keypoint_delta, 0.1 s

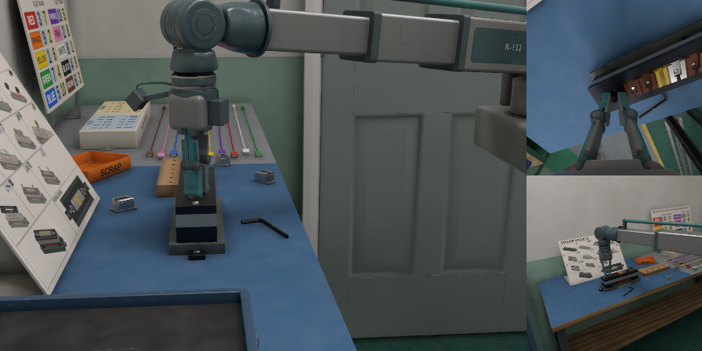R -98 273 987, 0 100 0, 31 0 95, 11. Base. Camera 1217, 0 25 97, 100 0 0

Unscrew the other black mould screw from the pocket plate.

R500500500514500509485500490 B500500500
